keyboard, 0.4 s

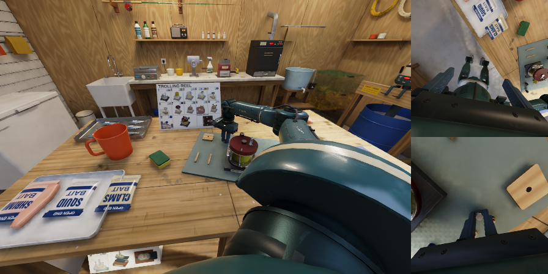R 113 464 633, -1 100 -1, -74 0 67, 18. L -251 -20 116, 0 100 0, 68 0 74, 110. Base. Head -47 35. Camera 492, 0 57 82, 100 0 0

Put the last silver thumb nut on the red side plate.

R> a1 r60 x18
